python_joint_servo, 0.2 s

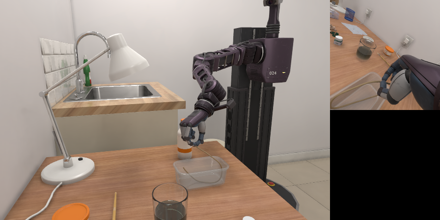R joints 72 67 -88 62 41 -48 91, 550 -592 116, 27 -10 -96, 37 -91 20, 0, tips 15 30 91, 16 42 91, 5 37 57, -8 35 51, -18 34 46. Torso joints 623. Camera 1160 -801 392, -95 19 -24, 20 98 -2
arm.servo_j([1.254, 1.174, -1.538, 1.076, 0.709, -0.846, 1.590])
arm.gripper.move(0.000)
arm.move_thumb(0.015, 0.030, 0.091)
arm.move_index(0.016, 0.042, 0.091)
arm.move_middle(0.005, 0.037, 0.057)
arm.move_ring(-0.008, 0.035, 0.051)
arm.move_little(-0.018, 0.034, 0.046)
torso.move(0.623)

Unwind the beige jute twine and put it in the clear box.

arm.servo_j([1.225, 1.073, -1.573, 0.960, 0.647, -0.868, 1.540])
arm.move_thumb(0.015, 0.035, 0.089)
arm.move_index(0.017, 0.037, 0.089)
arm.move_ring(-0.008, 0.035, 0.050)
arm.move_little(-0.018, 0.034, 0.045)
